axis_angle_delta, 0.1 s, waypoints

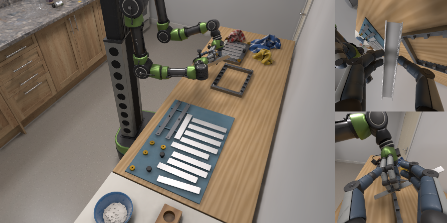R 466 20 1071, 37 93 4, 88 -37 29, 39, tips 0 -29 145, 12 28 147, -12 28 147. L 503 38 1007, -3 -82 -57, 74 36 -56, 27, tips 0 22 145, 12 -22 146, -12 -22 146. Base. Camera 524 -1404 1904, -16 70 -69, 97 22 0

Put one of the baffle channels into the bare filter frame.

right position: 0.3 -2.9 -2.4; rotation: -0.54 -0.84 -0.02 27.7; gripper: 3.8; thumb: 0.0 0.1 0.0; index: 0.0 -0.2 0.0; middle: 0.0 -0.2 0.0
left position: 4.4 -4.3 -3.7; rotation: 0.77 0.35 0.53 28.5; gripper: 1.3; thumb: 0.0 -1.6 -0.5; index: 0.0 1.2 -0.4; middle: 0.0 1.2 -0.4
